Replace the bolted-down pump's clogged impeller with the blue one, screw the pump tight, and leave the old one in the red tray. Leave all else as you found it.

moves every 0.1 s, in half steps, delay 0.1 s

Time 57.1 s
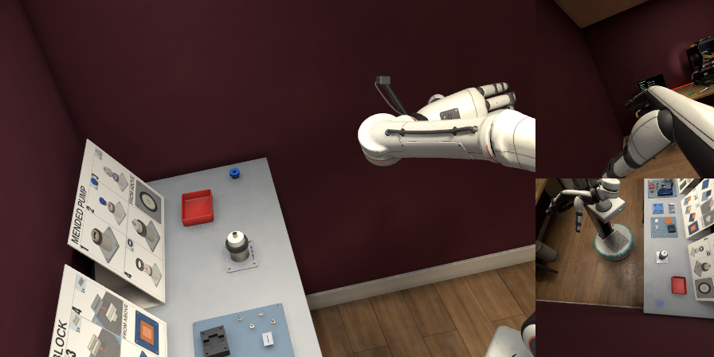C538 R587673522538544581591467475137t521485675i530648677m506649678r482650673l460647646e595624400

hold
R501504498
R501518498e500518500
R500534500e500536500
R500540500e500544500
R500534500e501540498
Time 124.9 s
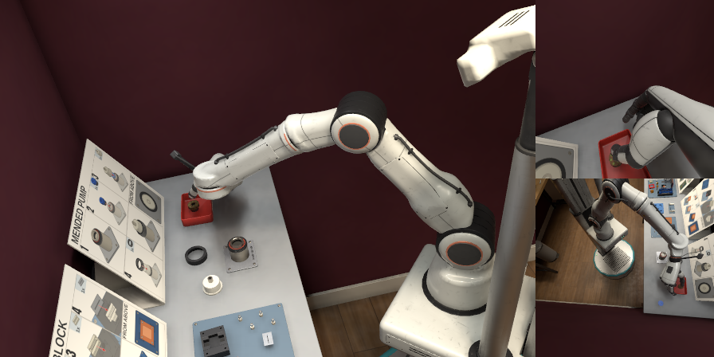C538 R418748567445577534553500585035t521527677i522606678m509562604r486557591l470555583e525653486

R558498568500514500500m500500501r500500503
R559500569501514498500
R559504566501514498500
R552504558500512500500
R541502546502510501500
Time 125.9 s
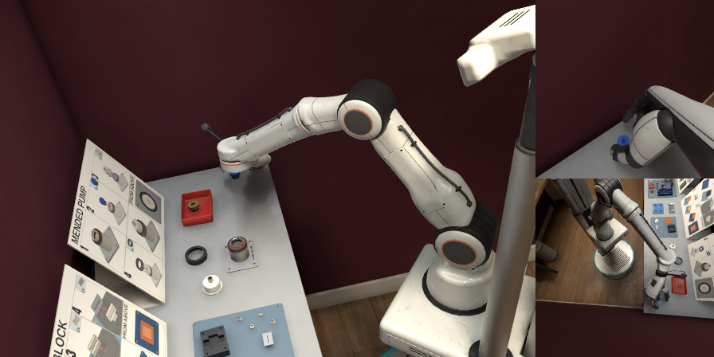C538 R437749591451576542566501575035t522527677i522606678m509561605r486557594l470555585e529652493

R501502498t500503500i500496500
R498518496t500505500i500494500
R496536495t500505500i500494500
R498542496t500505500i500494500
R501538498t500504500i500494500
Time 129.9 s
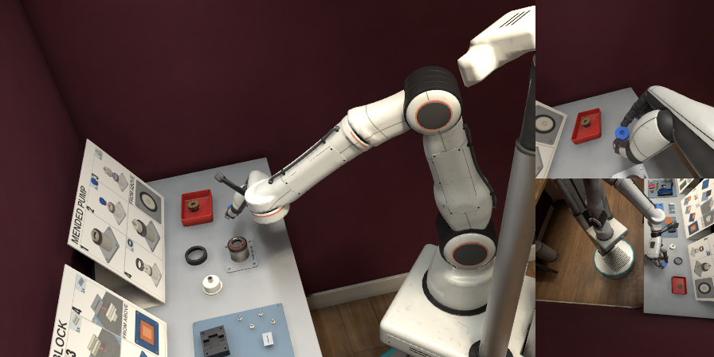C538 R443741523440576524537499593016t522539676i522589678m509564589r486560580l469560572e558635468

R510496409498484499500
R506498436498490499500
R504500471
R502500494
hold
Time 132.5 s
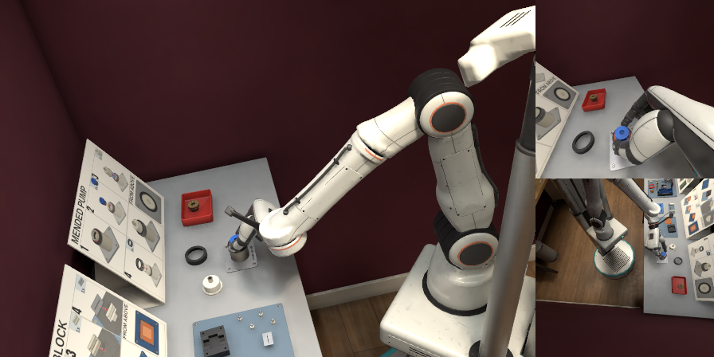C538 R445748505438577518528500596020t522537677i521592678m509564589r486560580l469560572e558635466

R497466498t500487500i500515500m500499505r500498505l500498504
R477466484t500488500i500514500m499499510r501496506l501497508
R454476468t500494500m499499510r500498508l500499505
R437494453m500500508l500500504
R434508444498500499500m500500505r500501505l501500502
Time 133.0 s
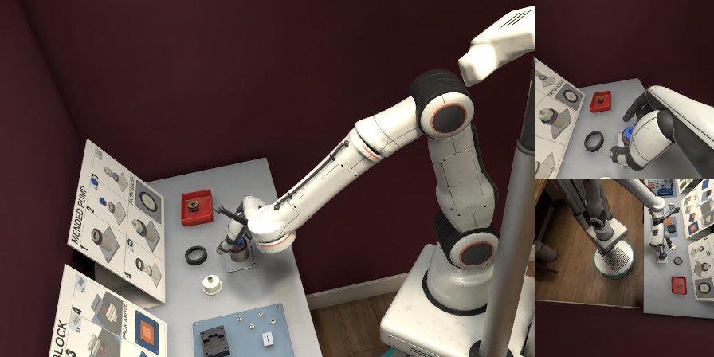C538 R438741500439577518528500596041t521523677i522609678m509562602r486556589l469556580e558635465

R449518430498500499500r500500503l501500502
R469520422l501500502
R487526428500500500500m500500501l500500502
R498530447r500500501l500499502
R502520472
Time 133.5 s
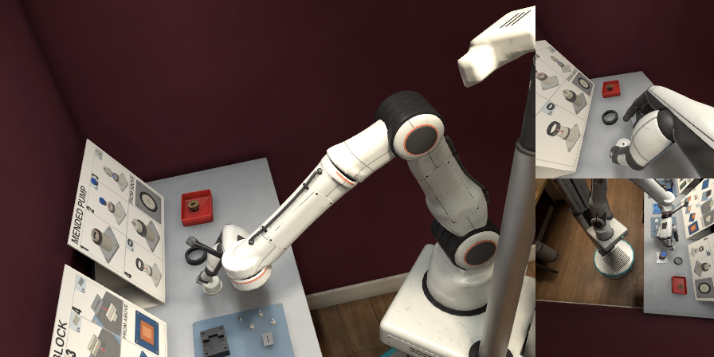C538 R428747482440578519529499596041t522523677i522609678m509562605r486557593l469556584e543640459

hold
Rl501500500
hold
hold
hold
R503518500498500499500t500506500i500494500
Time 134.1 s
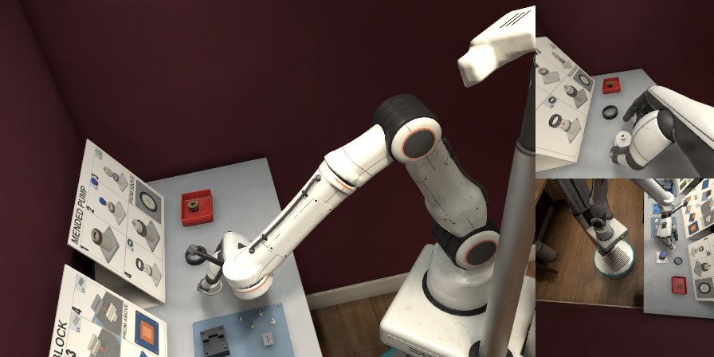C538 R428749480440578518528500596041t522523677i522609678m509562605r486557594l470556584e542641457

R503538500
R502546501t500505500i500494500
R502538501t500505500i500494500
R502522501i500494500
Rt500504500i500494500
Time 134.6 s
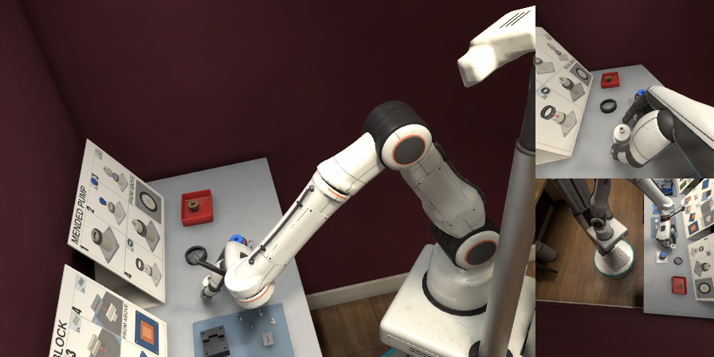C538 R428758479440578518529500596031t522530677i522602678m509562605r486557594l470556584e537644456

Rt500504500i500494500
Rt500504500i500494500
Rt500504500i500494500
Rt500503499i500495498
Rt500509498i500490497m500500496r500501497l500500497
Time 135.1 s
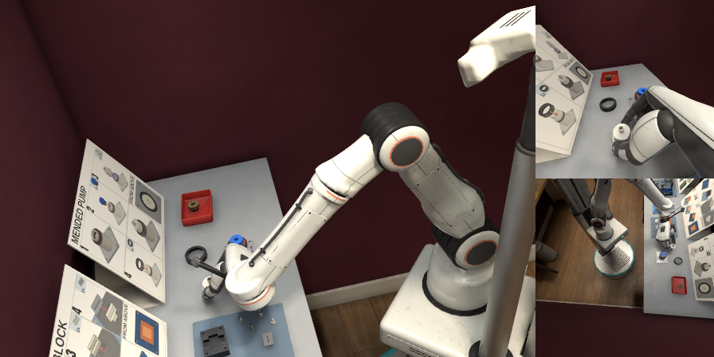C538 R428759480440578518528500596023t522534677i522595679m509562605r486557594l470556584e536644456

Rt501515497i502486496r500500496l501500496
R502496501t501516496i502486496m500500495r500500496
R503488500t501516496i502486496m500500495r500500496l501501496
R503478500i501485496r500500496
R503462502m500500496r500501496l500501497
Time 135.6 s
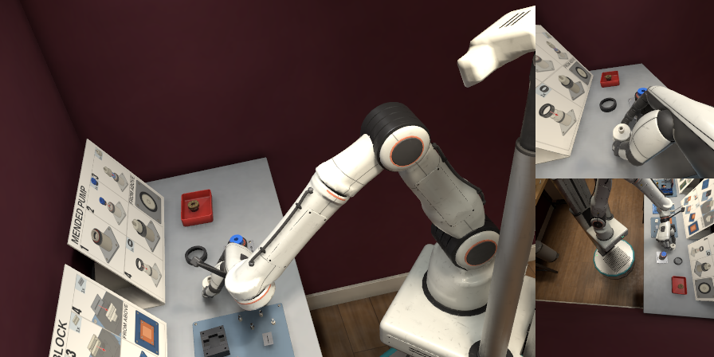C538 R428758479440578518529500596021t522535676i522593678m509562599r486557589l470556580e537644456

R505446506m500500496r500501496l500501497
R512432518
R521426532m500500496r499501496l500501497
R535442551
R543462564m500501496r499501497l500501498
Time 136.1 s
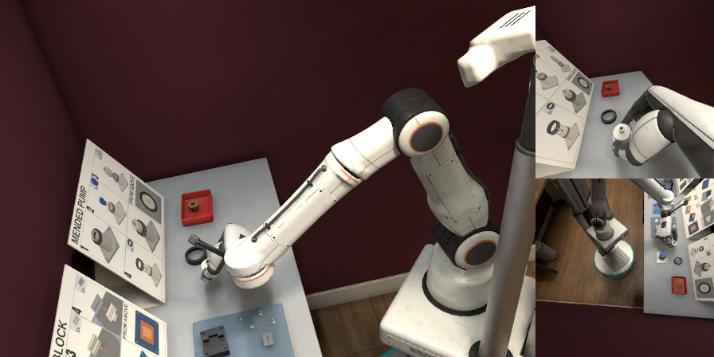C538 R431743483440578517528500596021t522535676i521593678m509562593r486558583l470558575e547639460

R550482572502498501500
R551494573m500501498r500502498l500501499
R546504567
R536506553
R521504529
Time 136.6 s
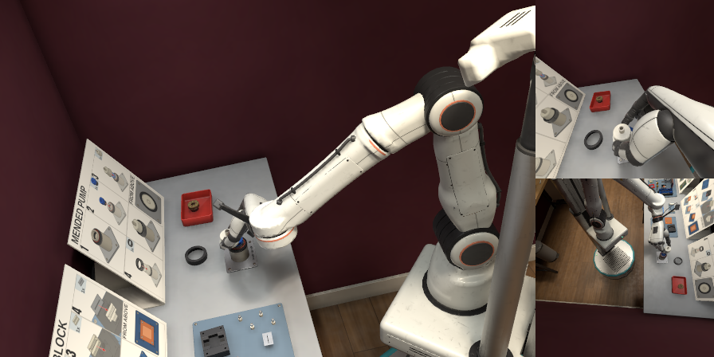C538 R443739501440578516527500596022t522535676i521593678m509564589r486560580l469560573e562635466

R508500510
hold
hold
hold
hold
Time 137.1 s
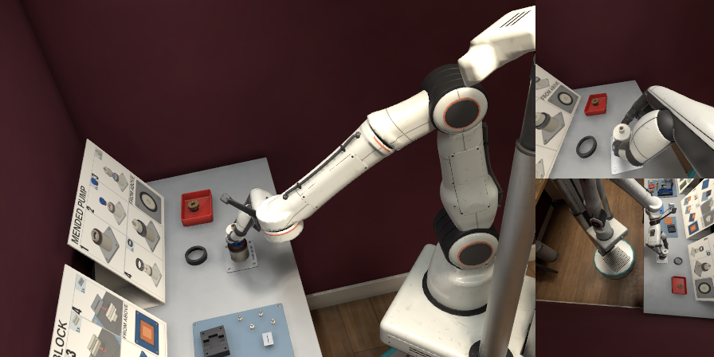C538 R445739505440578517527500596022t522535676i521593678m509564589r486560580l469560572e564634466

hold
R502500501
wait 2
Rt500515497r499502499
hold
R502504501
R500514500
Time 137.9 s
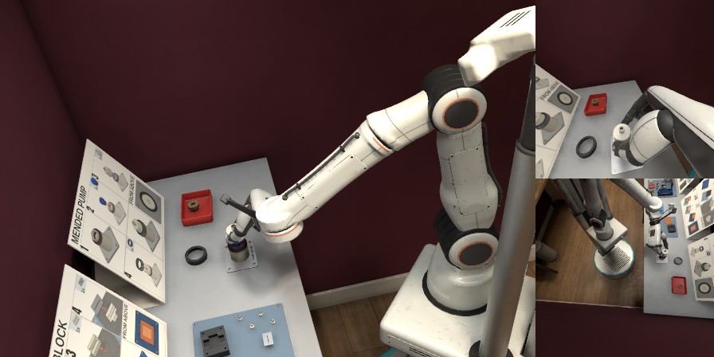C538 R445740505440578517527500596022t521535676i521593678m509564589r485561579l469560572e564634466

R500520500
R502520501
R502518501
R502514501
R502510501
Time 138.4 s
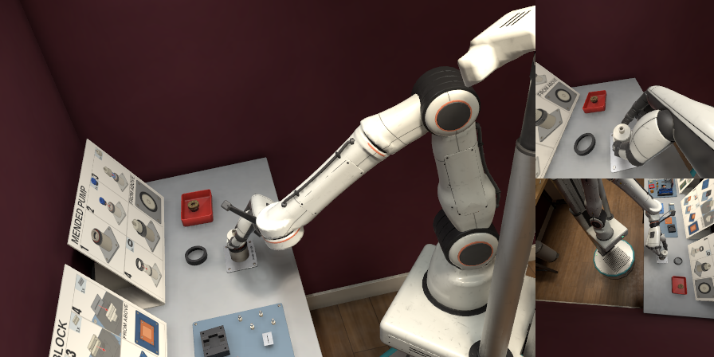C538 R445745505440578517527500596022t521535676i521593678m509564589r485561579l469560572e559635466

R502508501
R502506501
hold
hold
Rt500508499i501493499
Rt499500500i500500501
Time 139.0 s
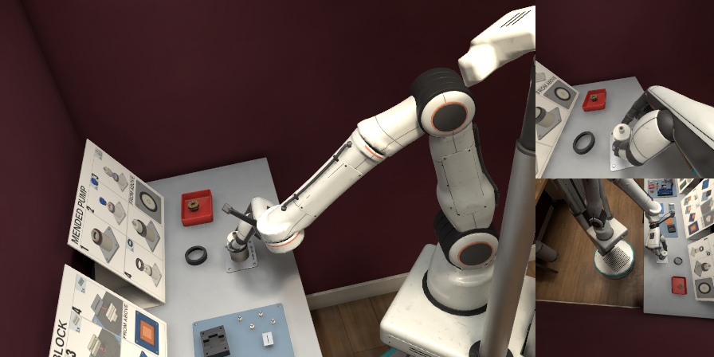C538 R445746505440578517527500596022t521535676i521593678m509564589r485561579l469560572e559635466

Rt500499500i500501500
Rt500498500i500501500
Rt500498500i500502499
R502498501t500497500
R502488501t500492500i500510500m500499506r500498505l501497503
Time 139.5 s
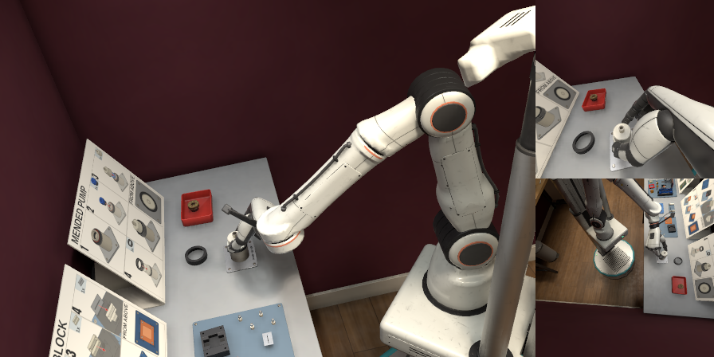C538 R445747505440578517527500596026t521533677i521596678m509564589r485561579l469560572e558635466

R504478501t500488500i500515500m500499508l500498504
R504468501t500484500i500518500m500500508r500497509l501497508
R502462501t500483500i500517500m500500508r500499506l501499505
R500474500t500485500i500515500m500499507r500500505
Rt500492500m499499506r500500503l501500502
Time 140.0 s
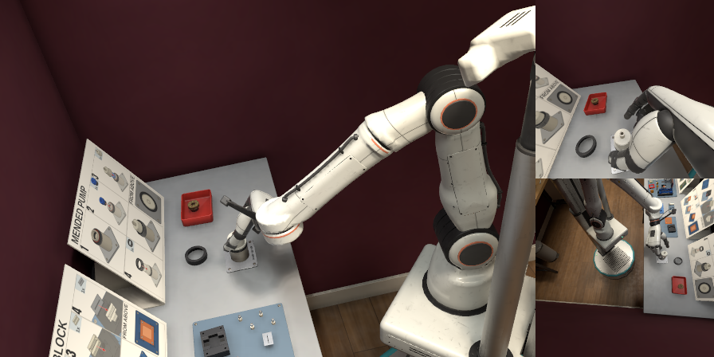C538 R445740505440578517527500596062t521509677i521623678m509562602r486558589l469556580e563634466

Rr500500503l501500502
Rr500500503l501500502
Rl500500502
Rt500497500i502504501m500500506
Rt500491501i505508502m499504529r500499501
Rt501484500i508517500m498534559
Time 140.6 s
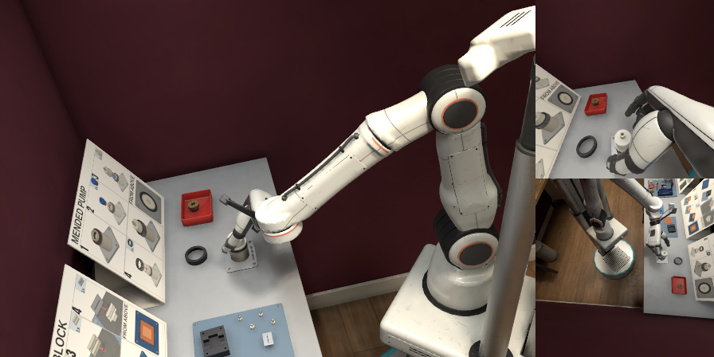C538 R445740505440578517527500596068t521505677i521628678m508561607r486558593l469556584e563634466

Rt501483498i509516498m500567560l501500501
Rt500488498i507511498m502578536
Ri504504499m502544512
Rm501523500
hold
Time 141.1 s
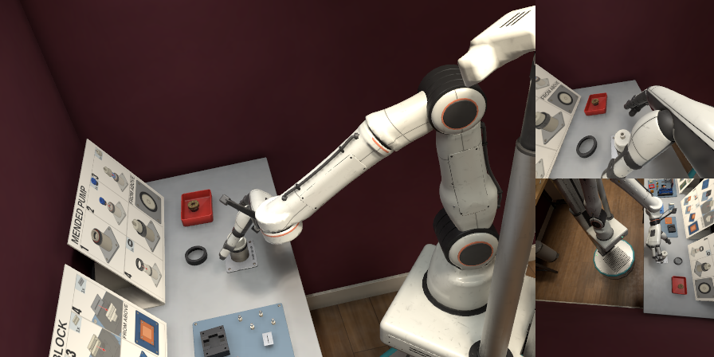C538 R445740505440578517527500596137t521484675i533649677m509642679r486557594l470556585e563634466

hold
hold
hold
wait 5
R494498505498486496500t500506501i500496501m500498500
R485498507497472490500t500512501i500491501m500493500
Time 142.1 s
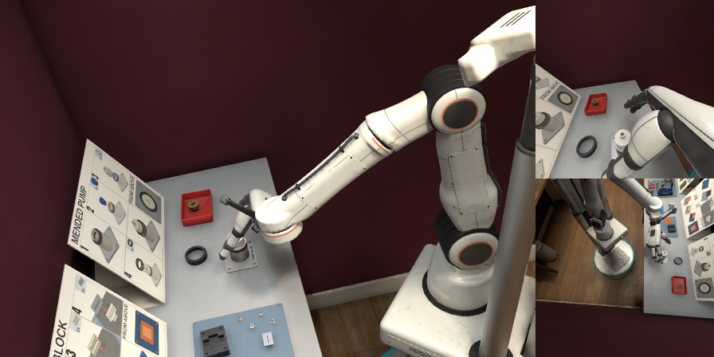C538 R445740505440578516526500597137t521484675i533649677m509649678r486557594l470556585e563634466

R481496509498466489500t500515501i500487500m500487500
R480496508500464490500t500513500i500488500m500487500
R481496506500464490500t500513500i500489500m500487500
R481498506501466488500t500514500i500487500m500487500
R481498506501466488500t500509500i500488500m500488500
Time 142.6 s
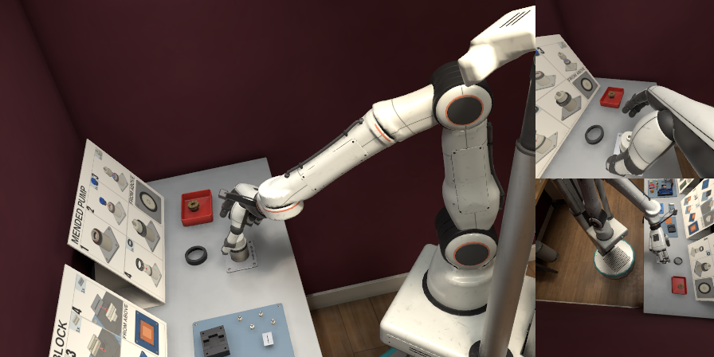C538 R439740506448585495491500600097t521509676i533626678m509628678r486557594l470556585e567634468

R479498505502464490500t500506500i500495500m500489500
R479498505502466490500t500503500i500495500m500495500
R479498505502466490500t500501500i500499500m501500500
R479500505504466491500t500506500i500496500m500499500r500500498l500500499
R479498505506466492500t500501500i500499500m500499500r501500500l501500500
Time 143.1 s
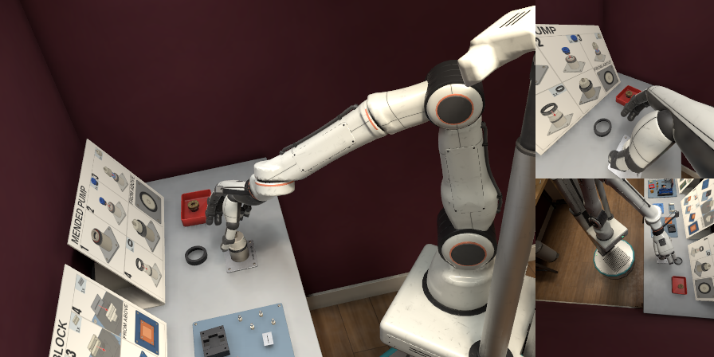C538 R433741506461590482459501591082t521516676i533618678m509619678r486557593l470556584e564634470

R480498503506466492500t500506500i500496500m500496500r500500498l501500499
R482498505505468493500t500498500i501500500m500499500r500500501l500500501
R483498503505470493500
R482500502506470492500
R482500502507468493500i500501500
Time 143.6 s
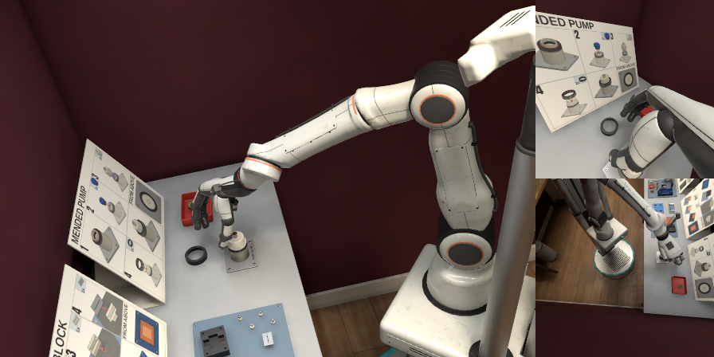C538 R428741506475594477434501575079t521516676i534617678m509617678r486557594l469556585e558636473

R480502503509466494500
R479500502509466494500
R480502501509466494500
R481502499508464496500
R481502499508464496500
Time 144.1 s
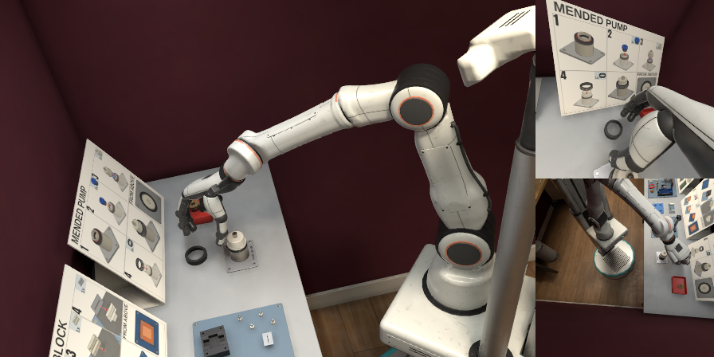C538 R423742507489597479413500550080t521516676i534617678m509617678r486557594l469556585e550638477

R483504500510466497500
R483506500510466497500
R483506500510466497500
R484506498510466500500
R485508497510466500500
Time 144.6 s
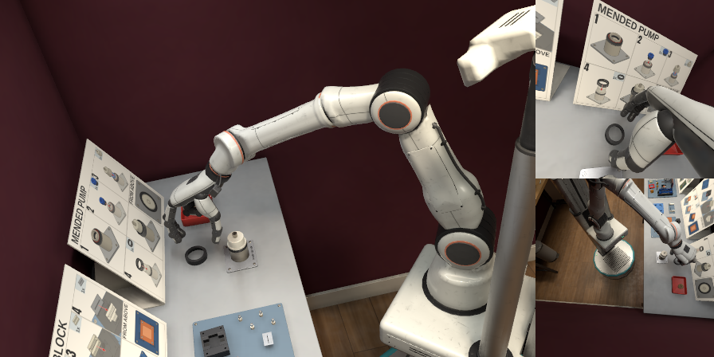C538 R417745507498599486402501519080t521516676i534617678m509617678r486557594l469556585e542642481

R487508498510466500500
R488510499510466500500
R490512500510466502500
R491514499510466502500
R497516498510468502500
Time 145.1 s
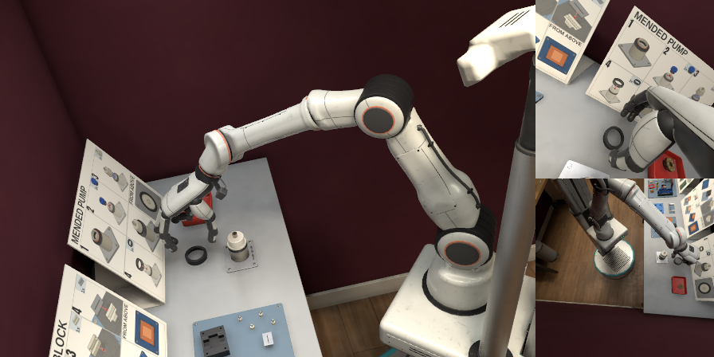C538 R414748507501600496401500489080t521516676i534617678m509617678r486557594l469556585e536645483

R500512500506476502500
R502504501502490501500
hold
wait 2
R503500500t500501500i500499500
R504518501t500505500i500495500m500495500
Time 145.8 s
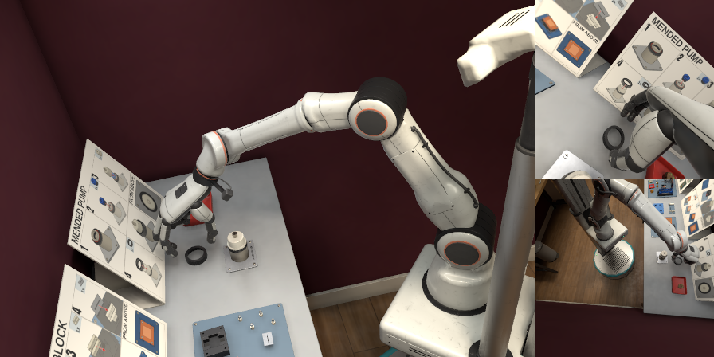C538 R413750507500600500403500476080t521516676i534617678m509617678r486557594l469556585e533647485

R506536502
R506542502t500505500i500495500m500495500
R504536501t500504500i500495500m500495500
R502520501t500504500i500495500m500495500
Rt500504500i500495500m500495500
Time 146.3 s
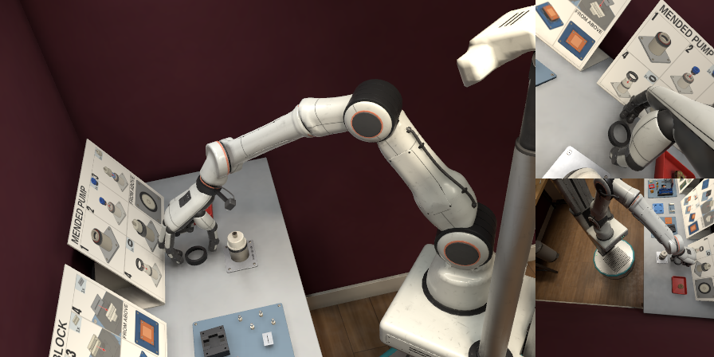C538 R414759507501600500403501476066t521523676i534609678m509609678r486557594l469556585e531649486

R503498500t500504500i500495500m500496500
Rt500504500i500495500m500496500
Rt500504500i500495500m500496500
Rt500504500i500495500m500496500
Rt500499500i500499500m501500500
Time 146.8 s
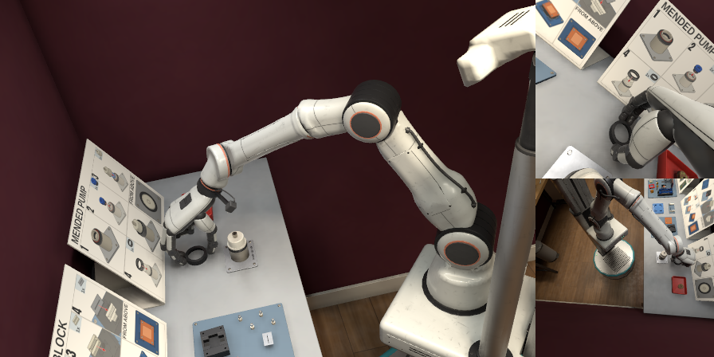C538 R414759507500600500403500476055t521527677i534603678m509604678r486557594l469556585e531649486

Rt501511498i499496499m500496499r500500498l501500498
Rt501523496i498490498m500491497r500500496l501501496
Rt502531493i498486497m499486496r500500496
Rt502528494r500500496l501501496
Rt503529493i498484497m499484496r500500496l501501497
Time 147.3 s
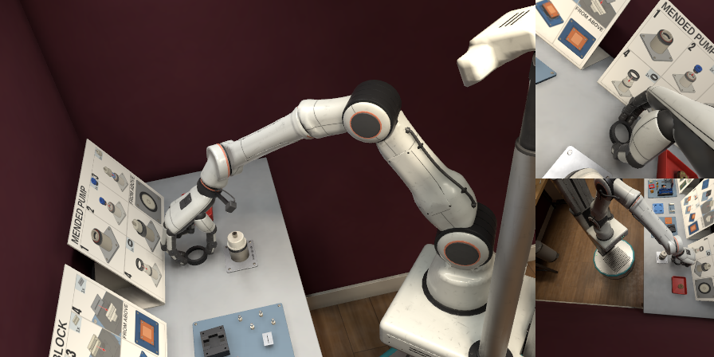C538 R414759507500600500403500476051t521530676i534601678m509603678r486557590l470557581e531649486

Rr500500496l501501497
R502490501r500501496l500501497
R502480501500496500500
R504464501500486500500m500485495r500501496l500501497
R506452499500476500500
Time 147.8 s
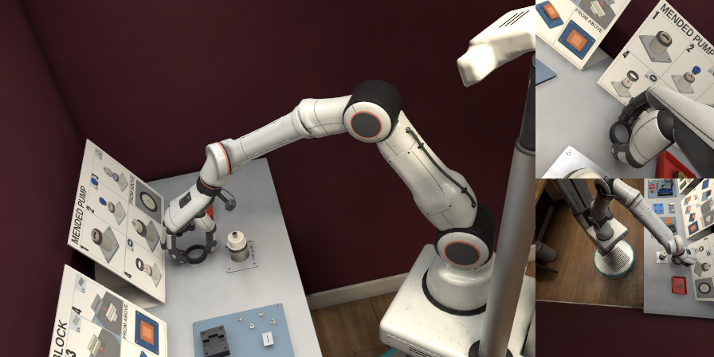C538 R414757507500600500404500473050t522530676i533601678m508602678r486558584l470558576e532648486

R507446500500468500500i499485496r499501497l500501497
R510444500500466500500
R514446500498466499500t502530492r499502498
R520446499498466499500
R528450498498466499500
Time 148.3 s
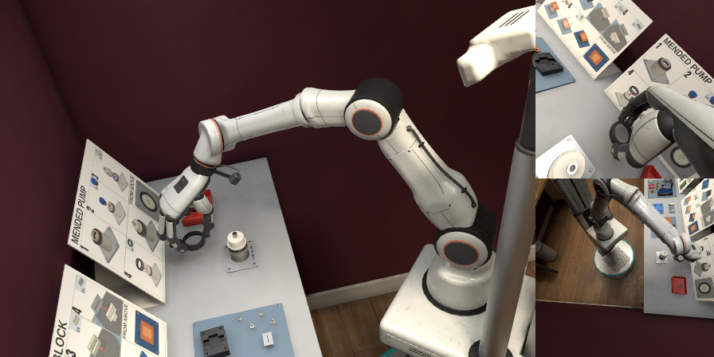C538 R416743507500600501416500446050t522530676i534600678m509602678r486560580l469560573e532649488

R537456497498464499500
R546466498498464499500
R551476497498466499500
R555486495500466497500
R557494496498466496500
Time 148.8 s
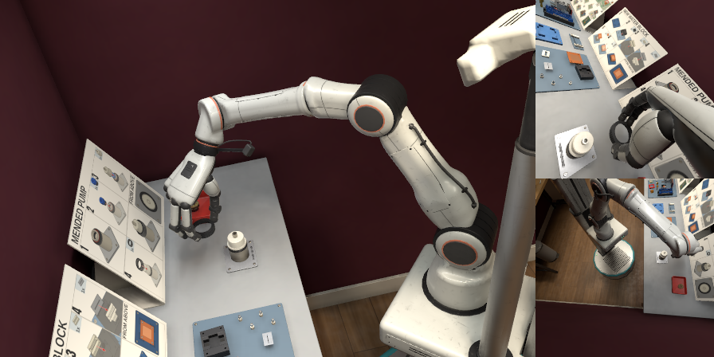C538 R426734507498600501435500424050t522530676i534600678m509602678r486560580l469560573e534648489

R557500496498466496500
R557504496500466497500
R555508495500464497500
R549512496498468496500
R531510497498480496500
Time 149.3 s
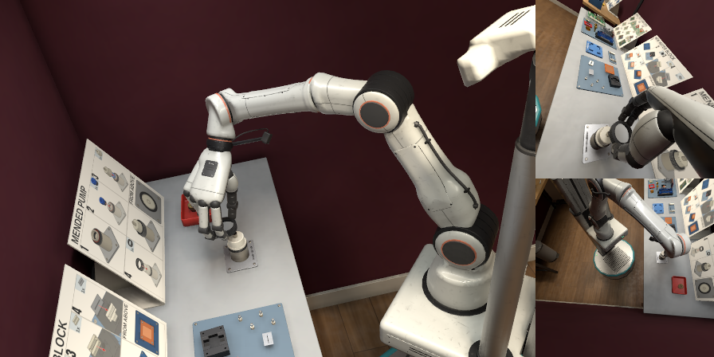C538 R440734505498600501464500407050t522530676i534600678m509602678r486560580l469560573e537646490

hold
hold
hold
hold
hold
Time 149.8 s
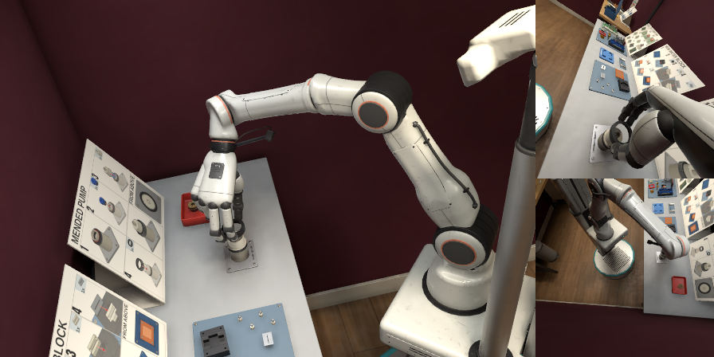C538 R444736505500600500472500404050t522530676i534600678m509602678r486560580l469560573e536647490

hold
R506500499
hold
R503498500
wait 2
R503504500
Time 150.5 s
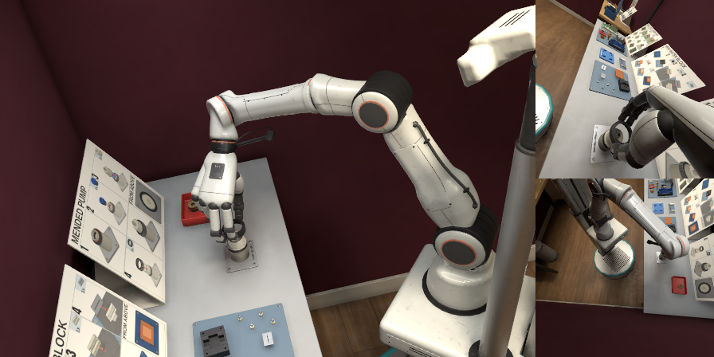C538 R444736505500600500472500404050t522530676i534600678m509602678r486560580l469560573e536647490

R503512500
R500518500
R500522500
R503528500
R503532500
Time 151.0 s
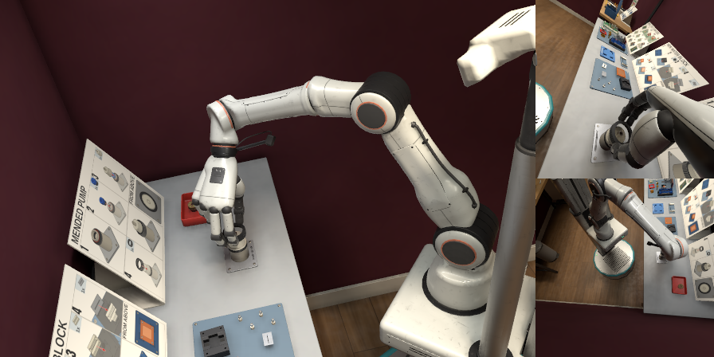C538 R444740505500600500472500404050t522530676i534600678m509602678r486560580l469560573e535647491

R502528501
R502520501
R503514500
R503510500
R503504500
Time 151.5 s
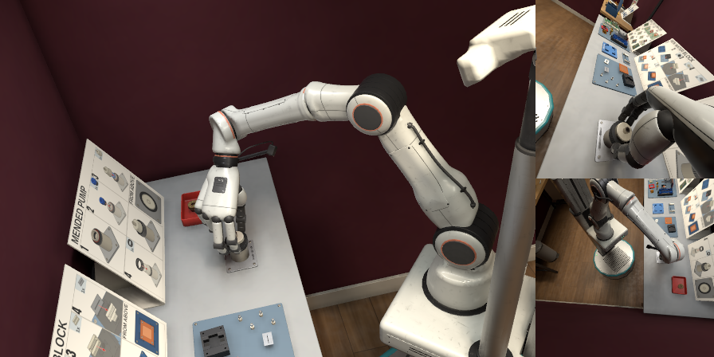C538 R444747505500600500472500404050t522530676i534600678m509602678r486560580l469560573e534649492

hold
hold
R503502500502542501500
R503502500502584501500
R503500500500598500500
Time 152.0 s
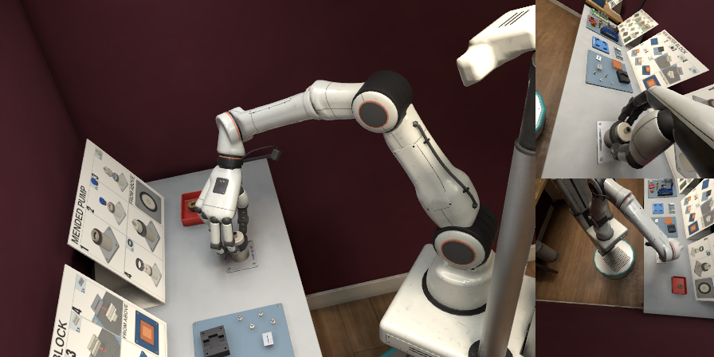C538 R444747505500600500452500412050t521530676i534600678m509601677r486560580l469560573e537647490

R502502501500596500500
R502500501500584503500
R503500500502570504500
R503500500503564502500
R503500500504554501500
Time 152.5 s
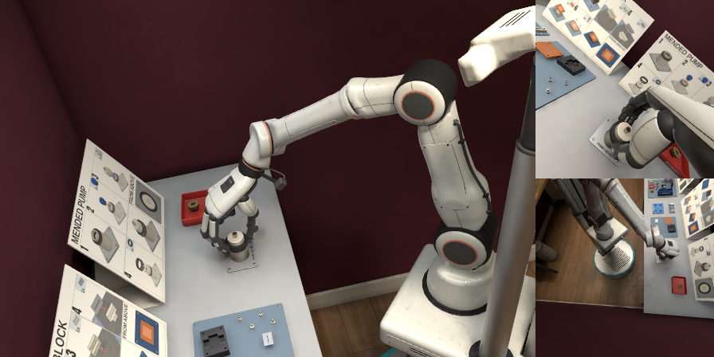C538 R444748505501600499404500472050t521530676i534600678m509602677r486560580l469560573e555637479

R502500501502542501500
R502500501502534501500
R503500500503532500500
R503500500503532500500
R502500501502532501500
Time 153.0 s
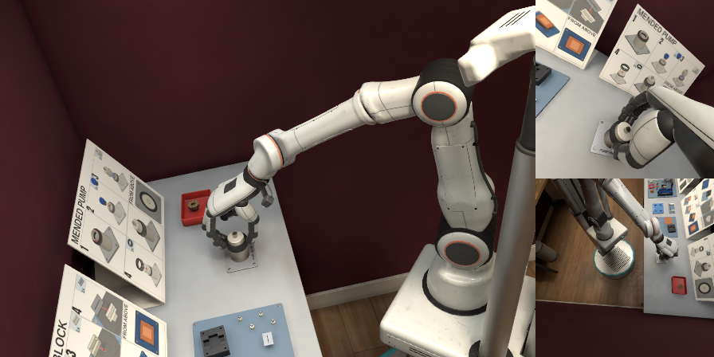C538 R444748505500600500401500512050t521530676i534600678m509602678r486560580l469560573e562635473

R503500502500532500500
R502500501500530500500
R503500500501530498500
R503500500501530498500
R502500501500530500500
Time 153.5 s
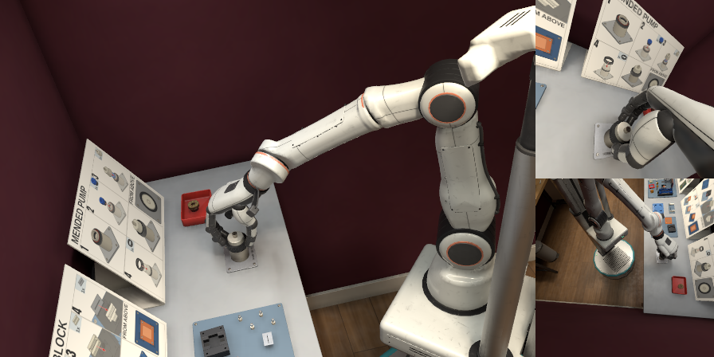C538 R444748505500600500407500537050t521530676i534600678m509602678r486560580l469560573e563634471

R503500502500530500500
R503500500501532498500
R502500501501540498500
R502500501500550500500
R502498501500556500500
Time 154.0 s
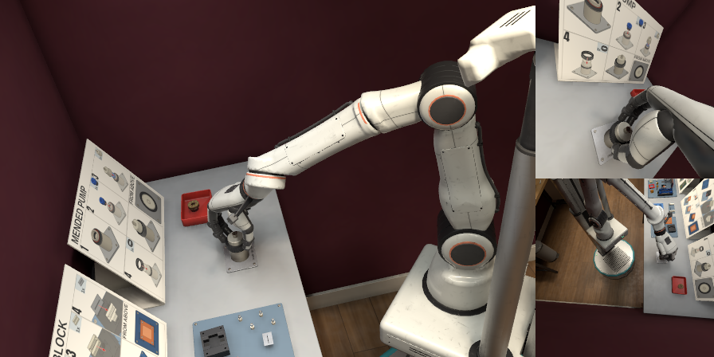C538 R443748505500600499428500570050t521530676i534600678m509602678r486560580l469560573e561635470

R502498501501562498500
R502498501501578498500
R502498501501590498500
R502498501501598498500
R503498502500600497500
